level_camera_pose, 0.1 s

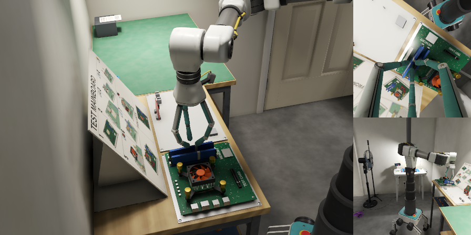R 7 611 702, 0 100 0, 22 0 -97, 19, tips 0 -16 200, 14 8 199, -13 7 199. Camera 681, -3 60 80, 100 6 0
R502653425500600500522500403019t500500500i500500500m500500500

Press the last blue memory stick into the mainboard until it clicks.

R502653425500600500522500403010t500505500i496498500m504498500
